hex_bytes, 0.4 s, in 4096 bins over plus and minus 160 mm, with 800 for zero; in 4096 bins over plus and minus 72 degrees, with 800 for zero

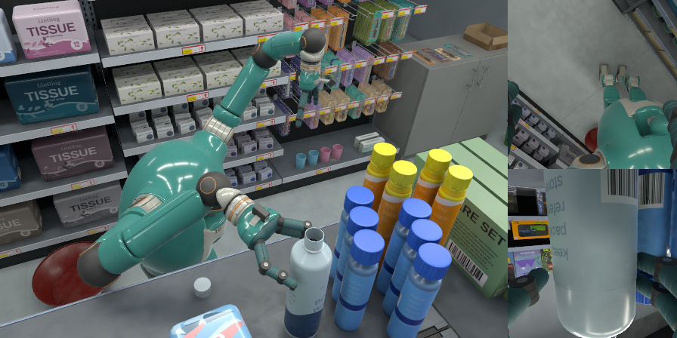R 98 607 470, 74 18 -65, 66 1 76, 77, tips 0 -49 146, 12 45 146, -12 45 146. L 173 709 1156, 0 100 0, -39 0 -92, 126, tips 0 75 145, 12 -74 147, -12 -74 147. Camera 2078, 0 64 77, 100 -1 0

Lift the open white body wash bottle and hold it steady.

7FC80A84180080080071880082F8008008118008007F28008007FF800800800800000800800800800800800800800800
